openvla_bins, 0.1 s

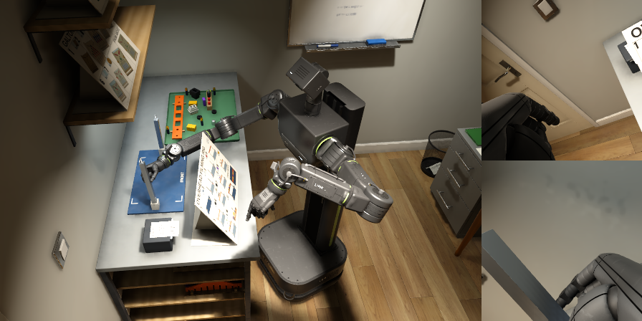R -397 84 1688, 4 70 -71, -100 7 1, 8, tips 13 24 104, 13 51 105, 5 38 53, -9 36 47, -18 35 43. L 66 180 1345, 2 72 69, 89 -33 32, 60, tips 13 11 103, 13 -88 104, 5 -37 62, -9 -34 55, -18 -33 51. Base. Camera 1386, -2 -72 -69

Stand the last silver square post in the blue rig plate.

129 129 127 131 126 131 0 128 128 128 128 128 128 128 128 128 128 128 128 128 128 128 128 128 128 128 128 128 190 128 128 128 128 128 128 128 128 128 128 128 128 128 128 128 128 128 128
